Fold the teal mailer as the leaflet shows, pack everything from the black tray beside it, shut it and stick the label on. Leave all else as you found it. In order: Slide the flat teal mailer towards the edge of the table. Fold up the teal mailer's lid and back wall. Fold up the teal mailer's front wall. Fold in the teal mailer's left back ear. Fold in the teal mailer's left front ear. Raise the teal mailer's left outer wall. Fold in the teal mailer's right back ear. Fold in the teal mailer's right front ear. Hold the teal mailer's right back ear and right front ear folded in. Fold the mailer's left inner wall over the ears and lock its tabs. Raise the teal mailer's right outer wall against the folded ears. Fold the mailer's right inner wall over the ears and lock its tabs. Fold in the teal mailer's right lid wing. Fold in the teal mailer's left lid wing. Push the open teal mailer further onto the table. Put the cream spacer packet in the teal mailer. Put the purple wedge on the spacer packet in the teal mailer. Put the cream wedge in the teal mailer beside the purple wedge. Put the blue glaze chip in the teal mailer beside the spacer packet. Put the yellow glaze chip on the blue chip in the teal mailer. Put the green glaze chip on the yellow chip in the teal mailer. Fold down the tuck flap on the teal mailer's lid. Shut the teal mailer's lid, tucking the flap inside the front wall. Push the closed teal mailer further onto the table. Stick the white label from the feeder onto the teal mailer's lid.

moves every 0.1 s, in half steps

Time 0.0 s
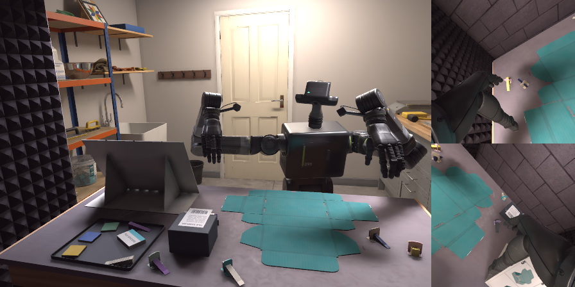C514 R496582526500600500501500400096t515488623i521606624m504606625r487607622l472604602e477589601 L621582476500600500499500600096t515512623i521394624m504394625r487393622l472396602e676586524

R503498504 L503498504
R503494504 L503494504
R503484504e500486504 L503484504e496488504
R502470505e501470512 L502470505e491476509
R502458505497500501500e500454518 L501458507497500501500e488466514
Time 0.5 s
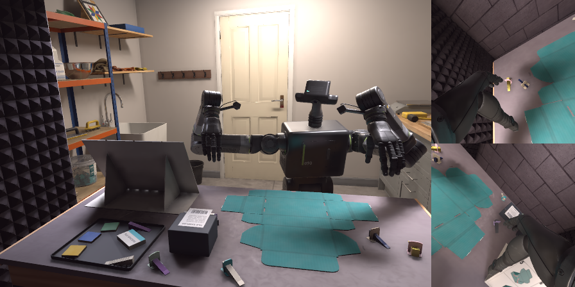C514 R496580526500600500501500400096t515488623i521606624m504606625r487607622l472604602e477586602 L621580476500600500499500600096t515512623i521394624m504394625r487393622l472396602e675583525

R502452505e502440523 L502452505e487458516
R503444504e502424528 L503444504e485450517
R504438502e504412531 L504436502e482444518
R502442501e504418527 L502442501e485446517
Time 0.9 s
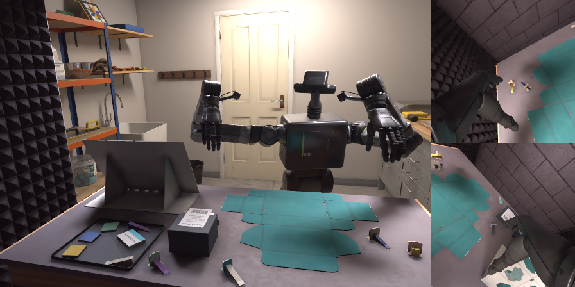C514 R496569527500600499501499400096t515488623i521606624m504606625r487607622l472604602e478571608 L621569477500600499499501600096t515512623i521394624m504394625r487393622l472396602e673574528

R502448501e503430521 L502450501e490450515
R502454501e502438519 L502456501e493454514
R502452501e503438517 L504454502e491454513
R504450502e503436517 L504450502e489454512
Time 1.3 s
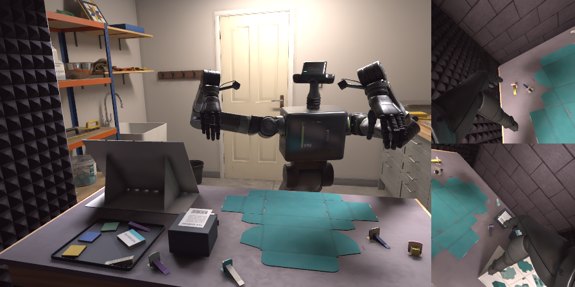C514 R496560527500600500501500400096t515488623i521606624m504606625r487607622l472604602e478556612 L621559476500600499500501600096t515512623i521394624m504394625r487393622l472396602e671564531

R504452502e502440514 L504456502e492456512
R502452501e503440513 L502456501e492454512
R502452501e503440513 L502454501e490452511
R502452501e504440511 L502452501e490452511
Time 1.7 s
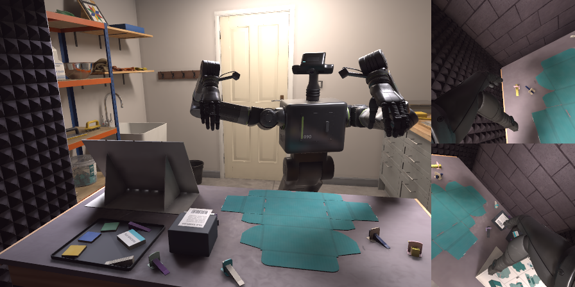C514 R496550527500600500501500400096t515488623i521606624m504606625r487607622l472604602e479543615 L621550476500600499499501600096t515512623i521394624m504394625r487393622l472396602e670555533

R503454499e503444508 L502456501e491456509
R503456499e502446505 L502456501500500500500e492456507
R503454499500500500500e502444505 L503456499e489456508
R502452501e502444505 L504452500e490454506
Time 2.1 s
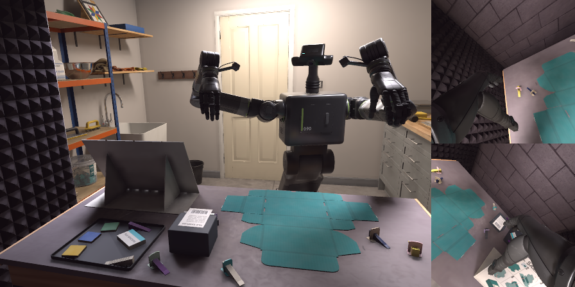C514 R496542526500600500501500400096t515488623i521606624m504606625r487607622l472604602e480532617 L621541476500600500499500600096t515512623i521394624m504394625r487393622l472396602e668546535

R504452502e502448505 L504456502e490456506
R504454502e503450504 L502456501e491458504
R504458502500500500500e501454503 L502460501e489462504
R502458501e499456502 L502460501e489462504
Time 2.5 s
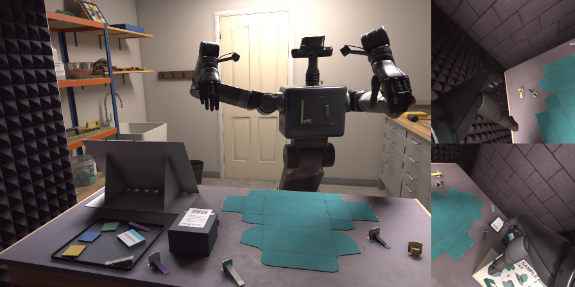C514 R496533526500600500501500400096t515488623i521606624m504606625r487607622l472604602e480521618 L621533476500600500499500600096t515512623i521394624m504394625r487393622l472396602e667538536

R502462501e497462501 L504464502e492466503
R502472501e497472501 L504472502e493476501
R504484502e498484499 L504484502e490488502
Re499494502 Le489498504
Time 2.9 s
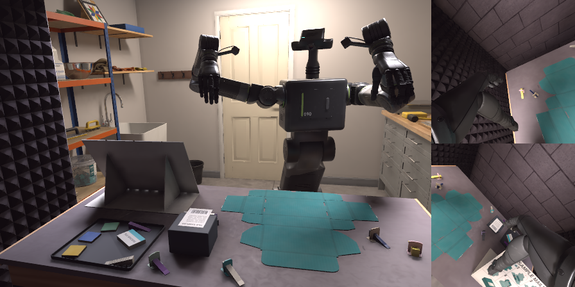C514 R496528526500600500500500400096t515488623i521606624m504606625r487607622l472604602e480515618 L621528475500600500499500600096t515512623i521394624m504394625r487393622l472396602e666534536

hold
L503496504500500500500
L503496504
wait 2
R502498501
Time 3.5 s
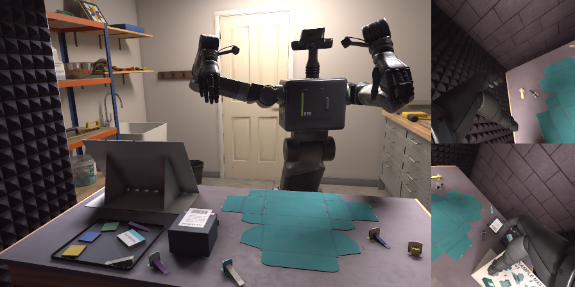C514 R496528526500600500501500400096t515488623i521606624m504606625r487607622l472604602e480515618 L621528476500600500499500600096t515512623i521394624m504394625r487393622l472396602e665534536

R498504499500504500500
R492514498499506497500
R487524494496510494500
R485536490495512493500e490544497
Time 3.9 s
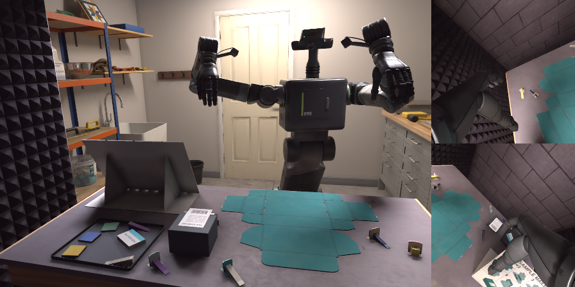C514 R495530526502600500498500400096t515488623i521606624m504606625r487607622l472604602e479518618 L621528476500600500499500600096t515512623i521394624m504394625r487393622l472396602e665534536

R488544483495512493500e490548497
R496550478495512493500e490556493
R505554469493512492500e491562478
R519558458491510491500e492564471
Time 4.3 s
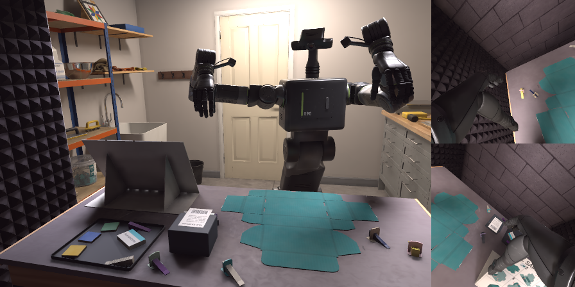C514 R493541520508600495488496401096t515488623i521606624m504606625r487607622l472604602e477529616 L621528476500600500499500600096t515512623i521394624m504394625r487393622l472396602e665534536

R533558447489508490500e497568462
R553554439488504492500
R570544432487500494500e508568435
R591534425486496497500e511532438
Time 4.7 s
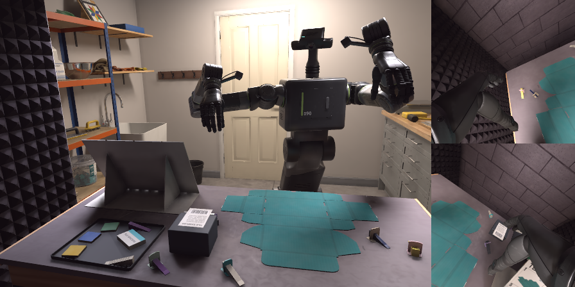C514 R500551510513598488485490402096t515488623i521606624m504606625r487607622l472604602e478545604 L621528476500600500499500600096t515512623i521394624m504394625r487393622l472396602e665534536

R607518426482494500500e514508437
R625506429479488501500e521516423
R633494435478486504500e525508419
R637482441477484506500e532500415
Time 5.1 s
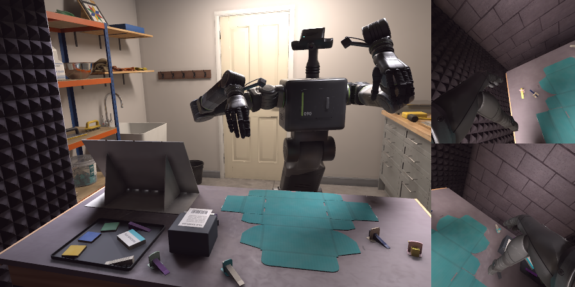C514 R524555493514596476491477403096t515488623i521606624m504606625r487607622l472604602e482547590 L621528475500600500499500600096t515512623i521394624m504394625r487393622l472396602e665534536

R638472453476482508500e534490419
R634468465476482508500e535482426
R627466474476482508500e532476437
R613466485478482509500e532472445
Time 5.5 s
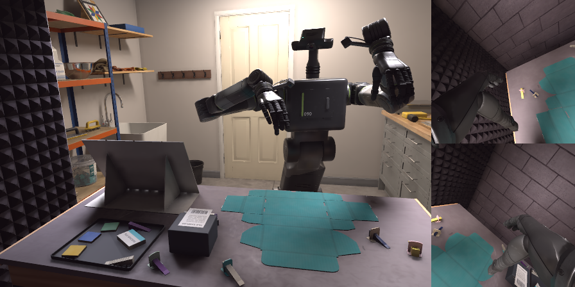C514 R550549484512592463504462408096t515488623i521606624m504606625r487607622l472604602e489544575 L621528475500600500499500600096t515512623i521394624m504394625r487393622l472396602e665534536

R600468492479484510500e527466455
R584472498482486509500e526472462
R566478502486488506500e521476472
R547484504491492504500e514484480
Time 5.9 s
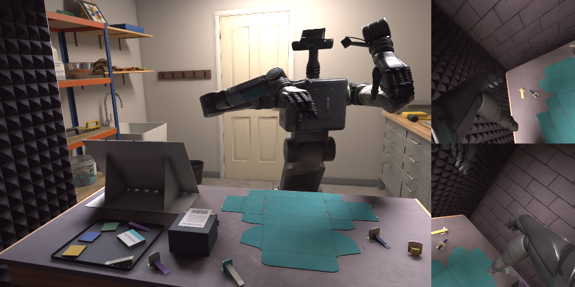C514 R567544483511588453516452414096t515488623i521606624m504606625r487607622l472604602e494538567 L621528476500600500499500600096t515512623i521394624m504394625r487393622l472396602e665534536

R528488503494496504500e508486488
R513494502497498501500
hold
hold
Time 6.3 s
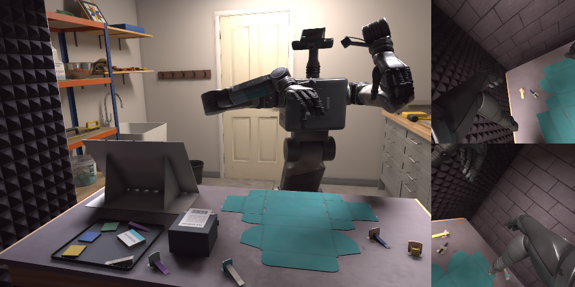C514 R571543483511587451518450415096t515488623i521606624m504606625r487607622l472604602e495536565 L621528475500600500499500600096t515512623i521394624m504394625r487393622l472396602e665534536

hold
R503498504
B500498496
B500491485
